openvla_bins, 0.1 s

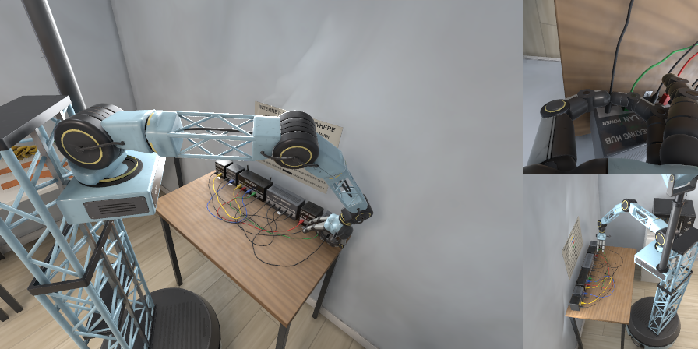R 295 303 1102, -27 64 72, -77 -59 23, 0, tips 0 -13 159, 30 94 176, 0 9 160, -30 95 176. Base. Camera 881, 5 -83 -55

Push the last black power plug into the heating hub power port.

126 129 126 128 128 128 0 128 128 128 128 128 128 128 128 128 128 128 128 128 128 128
